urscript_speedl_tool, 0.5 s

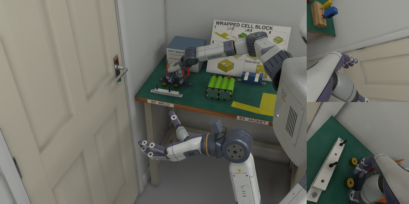R 67 1030 1606, 10 98 18, -86 0 52, 36, tips 15 21 124, 24 72 125, 6 72 125, -9 40 65, -22 39 59. L -23 626 734, -61 -8 79, 73 -44 52, 96, tips 15 12 123, 21 -106 124, 4 -106 125, -13 -107 122, -28 -104 102. Camera 1073, -3 59 81, 100 6 0

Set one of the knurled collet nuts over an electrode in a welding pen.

speedl(in_tool([0.009, 0.002, 0.048, 0.00, 0.02, -0.02]), a=5) # right
rq_move(156) # right
set_thumb([0.000, 0.000, 0.000]) # right
set_index([0.000, 0.000, 0.000]) # right
set_middle([0.000, 0.003, 0.000]) # right
set_ring([0.000, 0.000, 0.000]) # right
set_little([0.000, 0.000, 0.000]) # right
speedl(in_tool([0.000, 0.000, 0.000, 0.00, 0.00, 0.00]), a=5) # left
rq_move(0) # left
set_thumb([0.000, 0.000, 0.000]) # left
set_index([0.000, 0.000, 0.000]) # left
set_middle([0.000, 0.000, 0.000]) # left
set_ring([0.000, 0.000, 0.000]) # left
set_little([0.000, 0.000, 0.000]) # left
